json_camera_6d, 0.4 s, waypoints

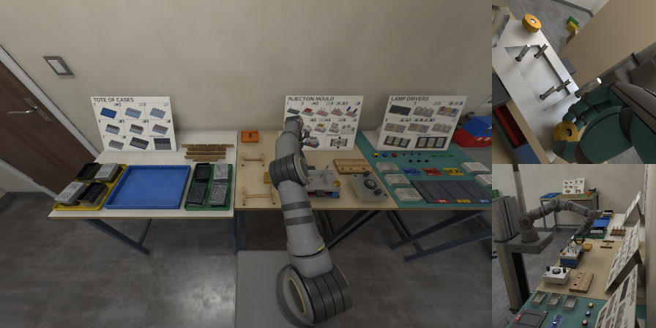R 236 34 750, -1 67 75, 27 72 -64, 19, tips 13 24 104, 20 56 105, 5 56 105. Base. Head 0 48. Camera 675, 0 -67 -74
{"arm": {"position": [0.236, 0.034, 0.750], "rotation": [0.962, -0.198, 0.187, 0.272, 0.719, -0.640], "gripper": 0.019, "thumb": [0.013, 0.024, 0.104], "index": [0.020, 0.056, 0.105], "middle": [0.005, 0.056, 0.105]}, "base": [0.000, 0.000, 0.000], "head": [0.000, 0.837]}

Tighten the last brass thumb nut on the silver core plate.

{"arm": {"position": [0.236, 0.033, 0.750], "rotation": [0.589, -0.601, 0.539, 0.808, 0.442, -0.390], "gripper": 0.022, "thumb": [0.012, 0.022, 0.104], "index": [0.020, 0.058, 0.105], "middle": [0.005, 0.058, 0.105]}, "base": [0.000, 0.000, 0.000], "head": [0.002, 0.839]}
